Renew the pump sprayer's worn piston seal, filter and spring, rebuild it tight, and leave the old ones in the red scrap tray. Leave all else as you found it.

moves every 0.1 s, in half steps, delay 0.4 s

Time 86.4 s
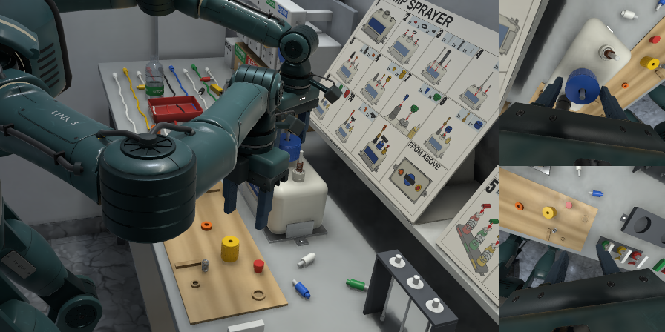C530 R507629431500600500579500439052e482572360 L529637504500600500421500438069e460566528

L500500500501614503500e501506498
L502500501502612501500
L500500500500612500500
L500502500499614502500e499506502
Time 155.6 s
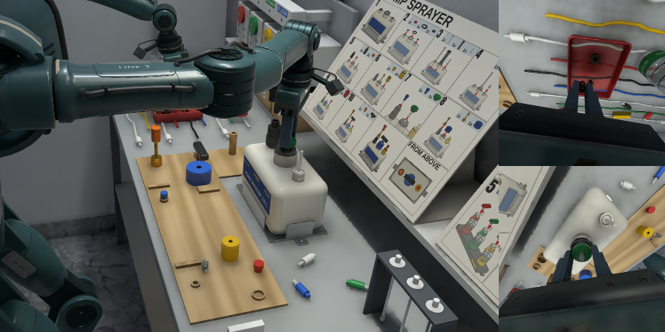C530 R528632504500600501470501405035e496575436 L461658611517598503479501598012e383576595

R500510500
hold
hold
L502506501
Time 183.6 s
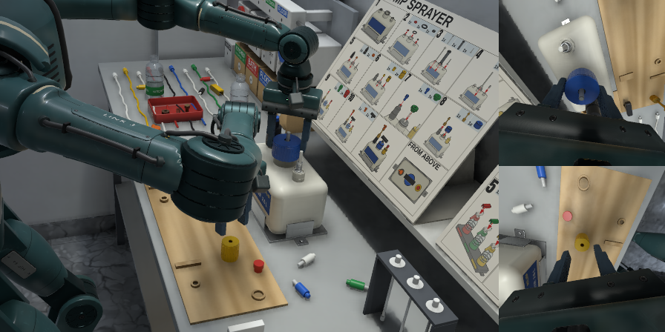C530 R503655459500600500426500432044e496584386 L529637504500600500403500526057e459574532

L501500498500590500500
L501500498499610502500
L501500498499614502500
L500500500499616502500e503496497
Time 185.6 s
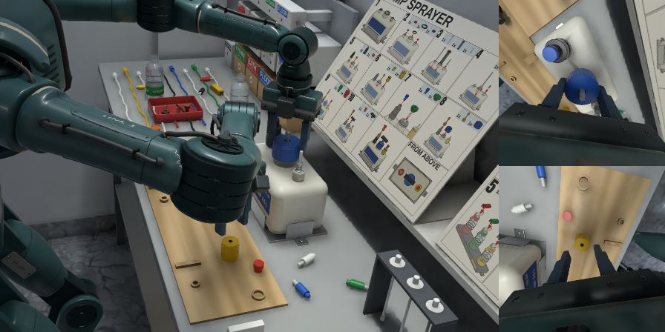C530 R503655459500600500426500432044e496585386 L529638503501600500587499451057e459576532

L502500501502608501500
L502500501502568501500
hold
L502500501503504499500
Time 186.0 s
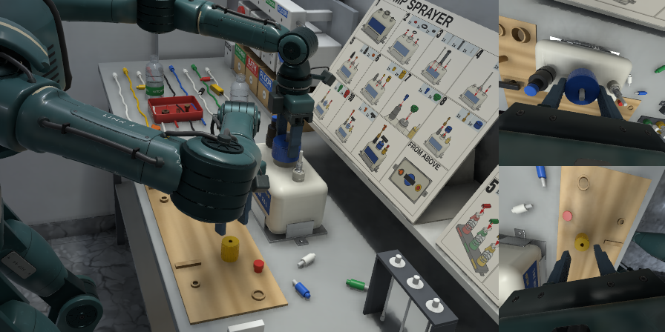C530 R503655459500600500426500432044e496585386 L529638503500600499521499402057e459576532

hold
hold
hold
L502500501502498501513
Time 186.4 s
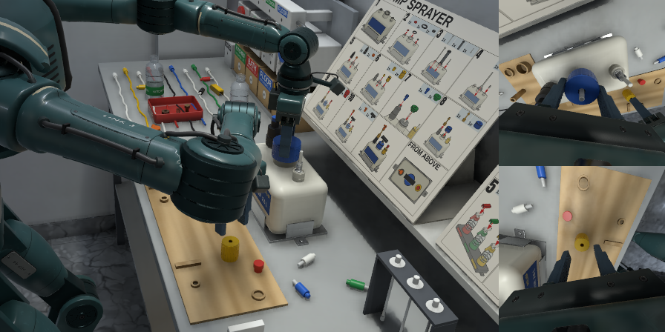C530 R503655459500600500426500432044e496585386 L529638504500600499480499402057e459577532

hold
L502500501503500499500
hold
L500500500500492500500
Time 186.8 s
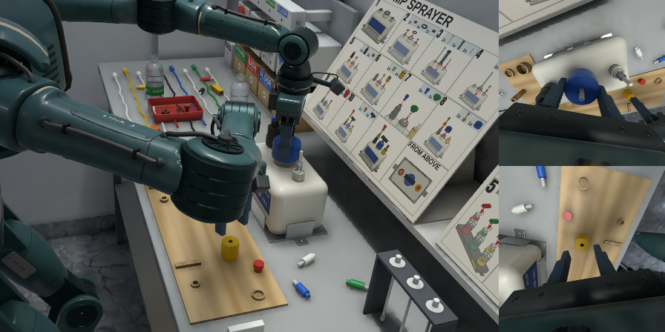C530 R503655459500600500426500432044e496585386 L529638504500600499480499402057e459577532

L500500500500452500500
L501500498500410500500e499494497
L500500500501390498500
L500498500501386498500
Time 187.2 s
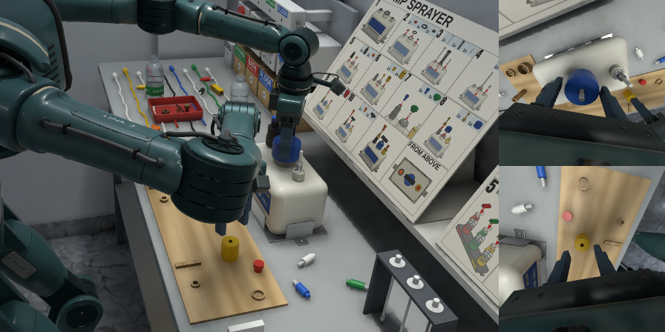C530 R503655459500600500426500432044e496585386 L529638504500600500480500402070e459577531

L498500499500386500500
L500500500500386500500
L500500500501386498500e499494502
L500500500501386498500
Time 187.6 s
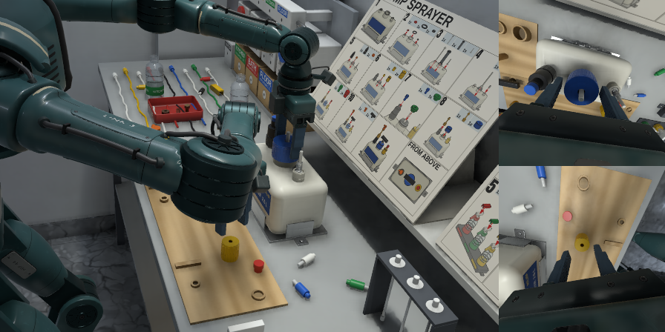C530 R503655459500600500426500432044e496585386 L529638503500600500544500410070e459576531

L500500500500386500500
L500502500500386500500
L500500500501386498500e501496503
L500500500501388498500
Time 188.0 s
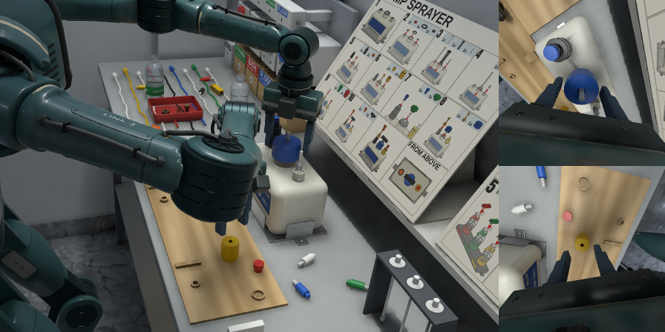C530 R503655459500600500426500432044e496584386 L529637503500600500596500473070e459576531

L500498500498386499500
L500500500498386499500e502496501
L499502502500386500500
L500500500501386498500
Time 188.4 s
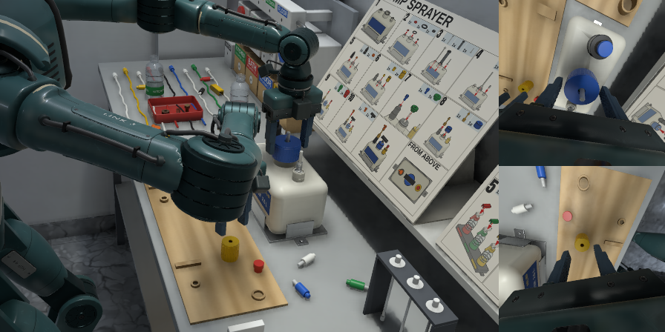C530 R503655459500600500426500432044e496584386 L529638503500600500584500554070e459576531

L500498500501386498500
L500500500500386500500
L500500500500386500500e499494497
L500500500501386498500
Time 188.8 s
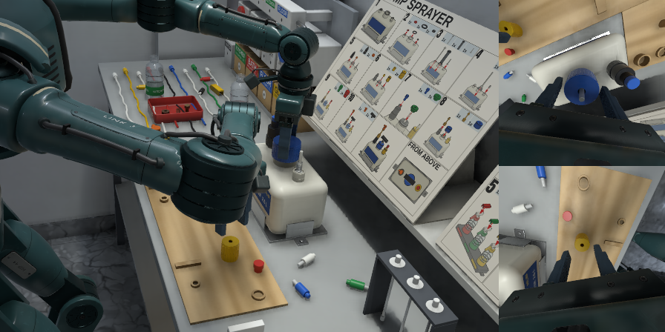C530 R503655459500600500426500432044e496585386 L529638504500600500526500597070e459576532

L500498500501388498500
L500500500498394499479
L500500500500432500500
hold
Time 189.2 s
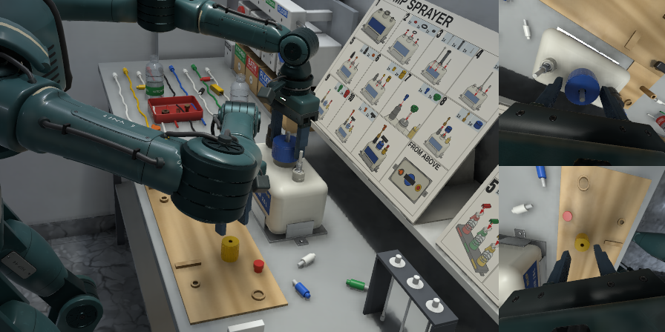C530 R503655459500600500426500432044e496585386 L529638504500600500436500577070e459576531

L501500498
L501500498500508500500
L501500498500548500500e500496500
L501500498500590500500
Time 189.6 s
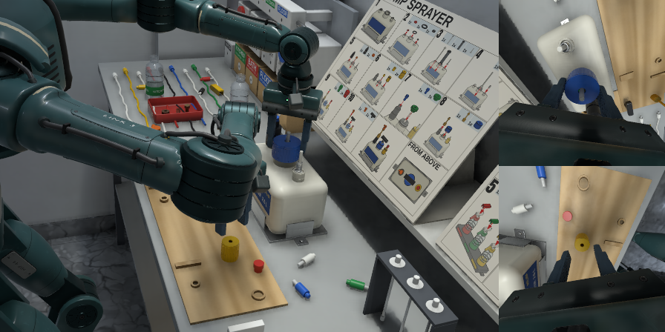C530 R503655459500600500426500432044e496585386 L529638504500600500403500526057e459576531

L501500498500610500500
L501500498499614502500e498498499
L501500498499614502500
L501500498499614502500
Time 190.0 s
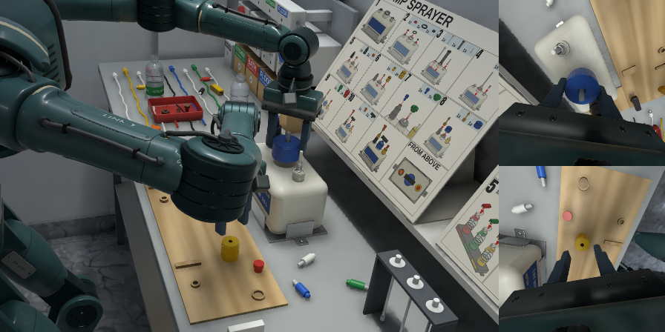C530 R503655459500600500426500432044e496584386 L529638504500600500412500547056e459575531

L498500499499614502500
L498500499499614502500e503500499
L500500500501614503500
L500500500501614503500
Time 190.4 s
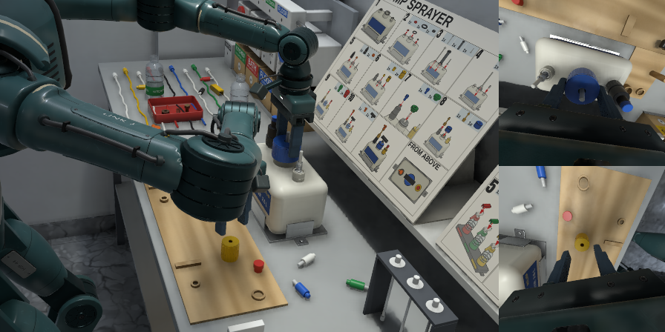C530 R503655459500600500426500432044e496584386 L529638504501600500476500597056e459575532

L500500500499614502500
L500500500499614502500e501496496
L499500502499614502500
L499500502499614502500
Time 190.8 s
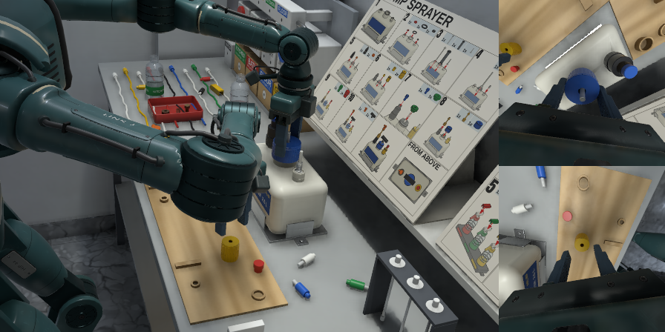C530 R503655459500600500426500432044e496584386 L529638503500600500557500582056e459576532

L499500502501614503500
L501500503501614503500e500498494
L501500503501614503500
L501500503501614503500
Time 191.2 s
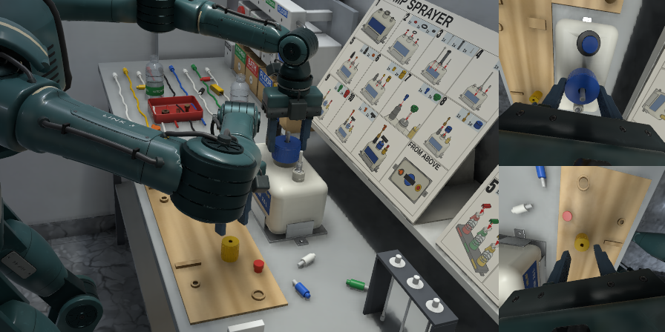C530 R503655459500600500426500432044e496585386 L529638503500600500599500512056e459576532

L502500501501614503500
L502500501501614503500e503498491
L502500501501614503500
L504500501502606501500
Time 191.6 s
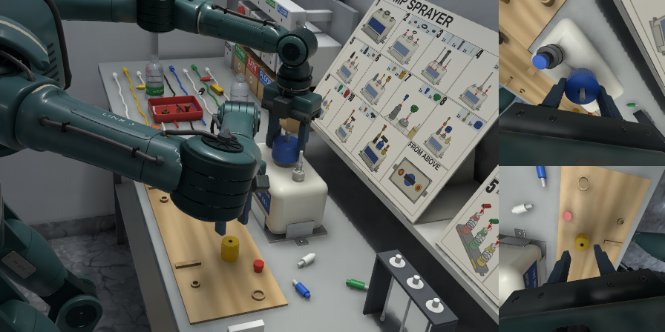C530 R502655459500600500426500432044e496584386 L529638503501600500575499433056e459576532

L504500501502568501500
L503500499503526499513
hold
L502500501
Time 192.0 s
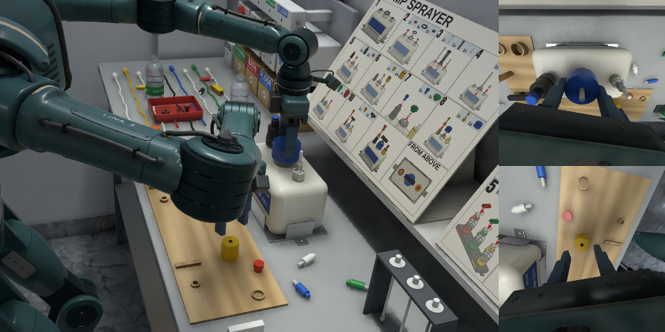C530 R502655459500600500426500432044e496584386 L528638504499600499500499400056e459577532

hold
L500500500500492500500
L500500500500452500500
L500500500500410500500e501494496
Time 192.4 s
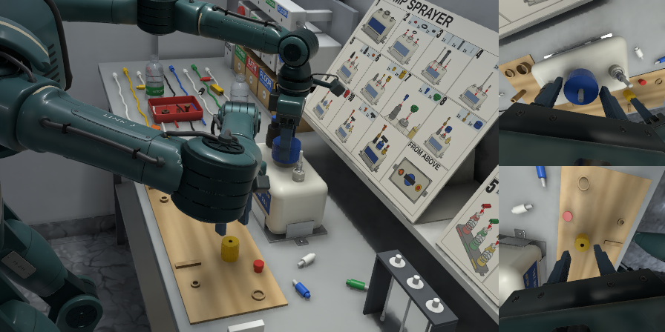C530 R503655459500600500426500432044e496584386 L529638503500600500480500402069e459577531

L500500500500390500500
L500500500501386498500
L500502500501386498500
L500500500500386500500e498496499
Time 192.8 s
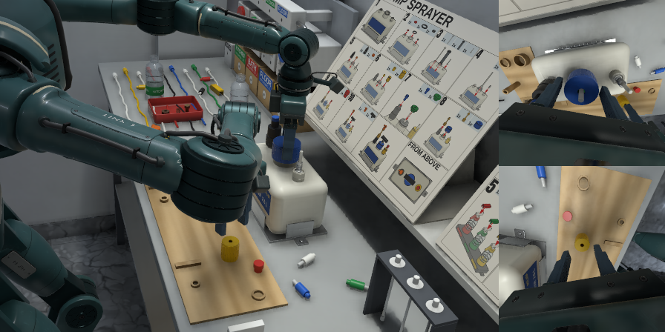C530 R503655459500600500426500432044e496584386 L529638503500600500504500400069e459577531

L500500500500386500500
L500500500501386498500
L498502499501388498500
L499500502500386500500e500496500
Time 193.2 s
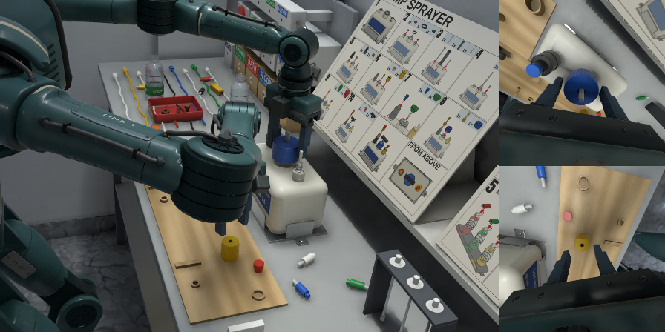C530 R503655459500600500426500432044e496584386 L529638503500600500577500436069e459577531

L500500500498386499500
L500498500501386498500
L500500500500386500500
L500500500500386500500e498496499
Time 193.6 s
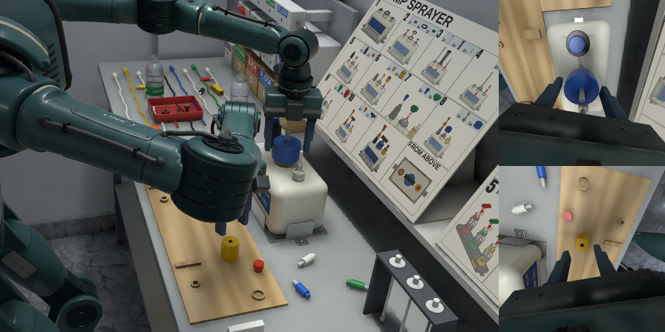C530 R503655459500600500426500432044e496584386 L529638503500600500599500515069e459577531

L500500500501386498500
L500500500501386498500
L500502500498386499500
L500500500500386500500e498494499
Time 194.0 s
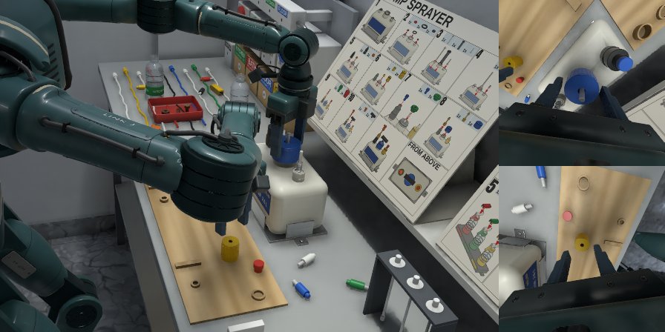C530 R503655459500600500426500432044e496584386 L529638504500600500554500584069e459576531

L500498500501386498500
L500498500501386498500
L500500500500386500500
L500502500500394500479
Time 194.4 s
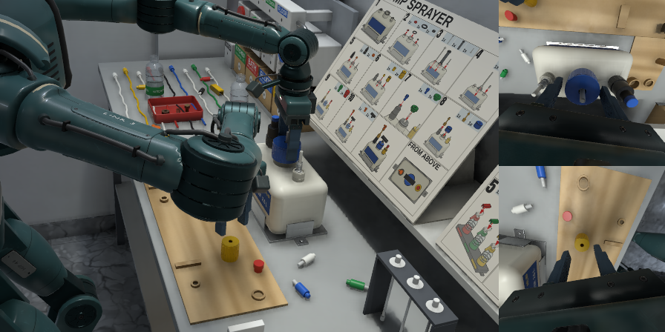C530 R503655459500600500426500432044e496584386 L529638503500600499473501596069e459576532

L500500500501434498500e502494501
L500500500501476498500
hold
L500500500
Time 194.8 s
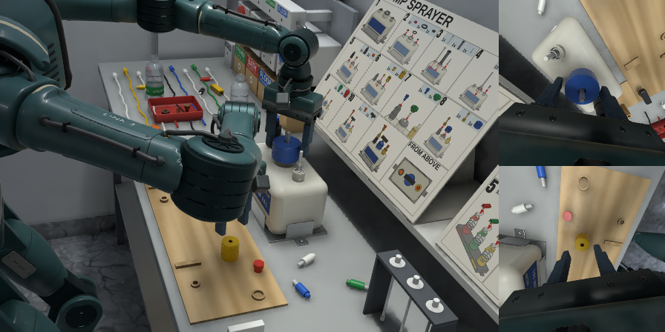C530 R503655459500600500426500432044e496584386 L529638503500600500410500544069e459576531

hold
hold
hold
hold
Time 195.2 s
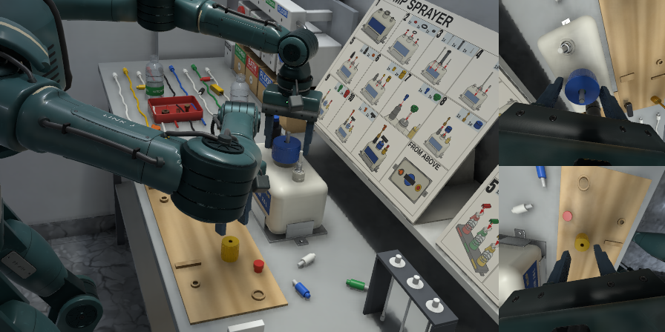C530 R503655459500600500426500432044e496584386 L529638503501600501403500526063e459575531

hold
L502500501499548502500
L502500501499596502500
L502500501499616502500
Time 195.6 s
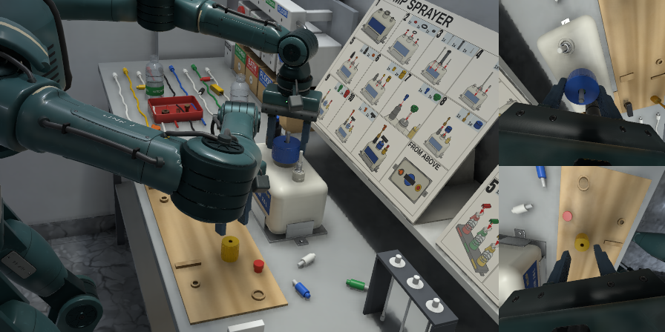C530 R503655459500600500426500432044e496584386 L529638504500600501403500526056e459575531

L502500501499618502500e501496498
L502500501499618502500
L502500501501618503500
L502500501501618503500
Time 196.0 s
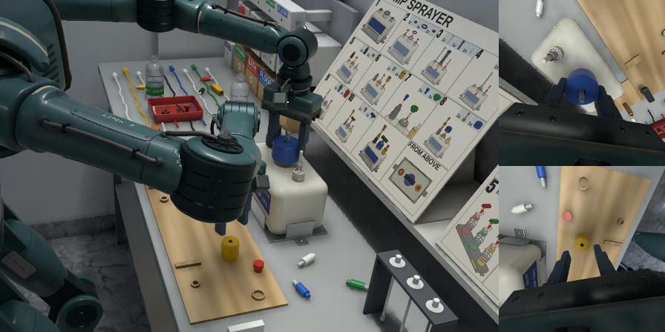C530 R502655459500600500426500432044e496584386 L529638504501600500424500565056e459576532

L502500501501618503500
L502500501501618503500e501500492
L502500501502618501500
L502500501502618501500
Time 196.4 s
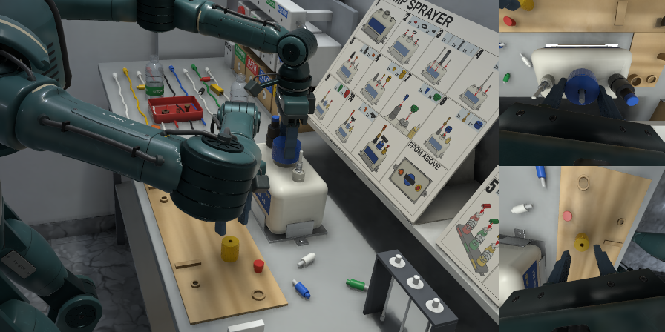C530 R502655459500600500426500432044e496584386 L529638504501600499490501599056e459576532

L500500500502618501500e501496496
L500500500502618501500
L500500500501618503500
L502500501501616503500
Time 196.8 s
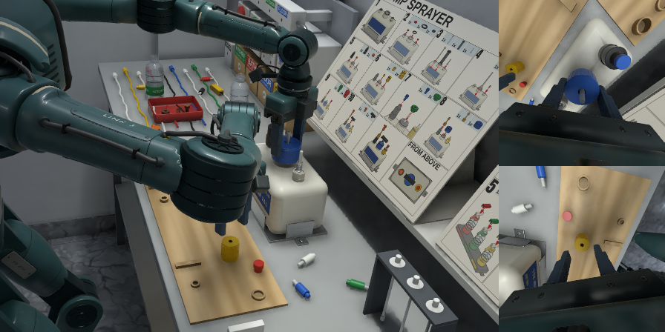C530 R503655459500600500426500432044e496585386 L529638504500600499576500564056e459577532

L500500500501612503500
L500500500501586503500
L500500500501556503500
L500500500502542501500e504492495
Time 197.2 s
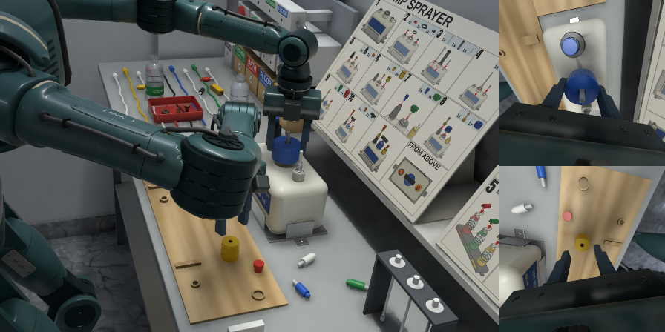C530 R503655459500600500426500432044e496583386 L529639504500600499599500483056e459577532

L500500500502540501500
L500500500502540501500
L500500500502540501500
L500500500502540501500
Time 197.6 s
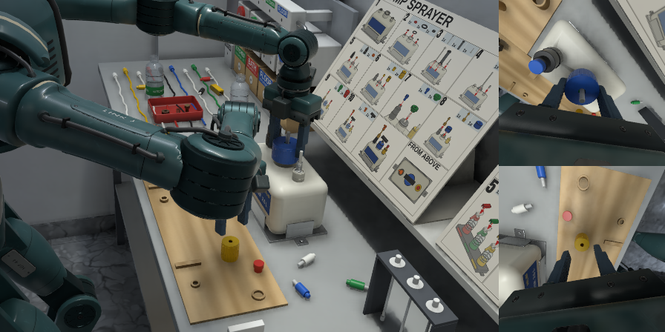C530 R503655459500600500426500432044e496583386 L529639504500600499574499433056e459578532

L500500500502540501500
L500500500500496500500
hold
hold
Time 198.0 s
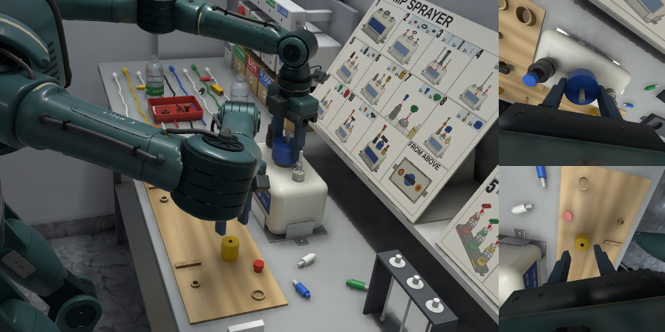C530 R503655459500600500426500432044e496584386 L529639504500600499552499415056e459577532

hold
hold
L500500500502524501500
L500500500502548501500
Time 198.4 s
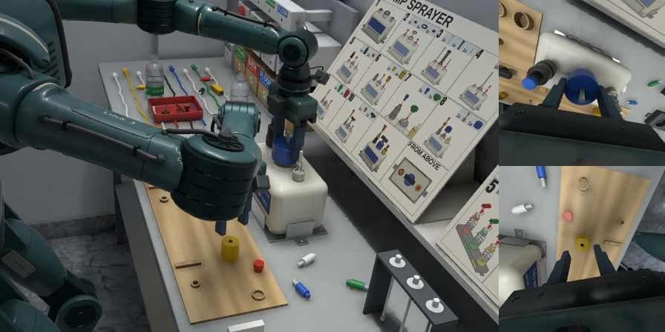C530 R503655459500600500426500432044e496584386 L529639504500600499549499413056e459577532

L500500500502540501500
L500500500502518501513
hold
hold
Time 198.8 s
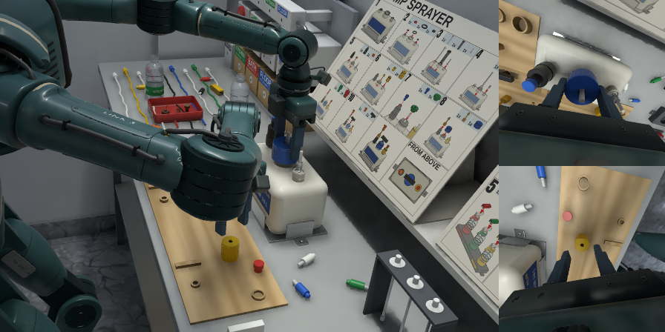C530 R503655459500600500426500432044e496584386 L529639504500600499540499408056e459577532

hold
R500504500 L500496500
R500526500 L500470500
R498548499 L497444501500498500500
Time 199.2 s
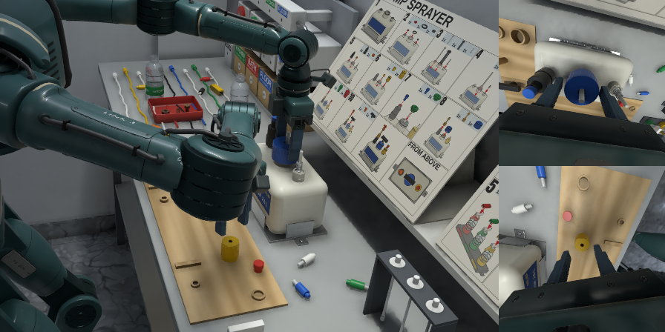C530 R503655459500600500426500432044e496584386 L529639504500600500529500404070e459577532

R498556499 L490432505500484500500e497460520
R500550500500500500479 L480436510500464500476e492458535
R498532499 L466452518500438500500e485468554
L454474526500416500500e480484567
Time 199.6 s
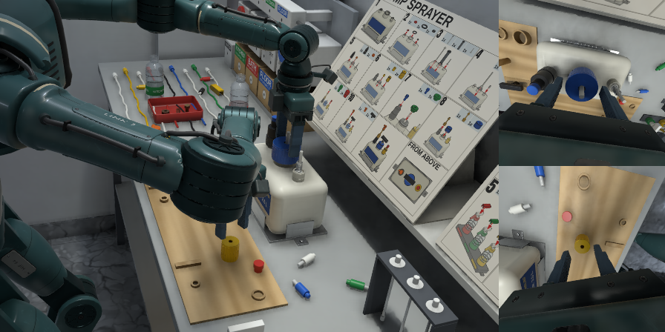C530 R503658459500600500426500432044e496585386 L529634503500600500528500404070e459576532

L449490529500404500500e475490570
L447498528500400500500e472494566
L446504527500400500500e471498562
L447508528500402500500e471500556
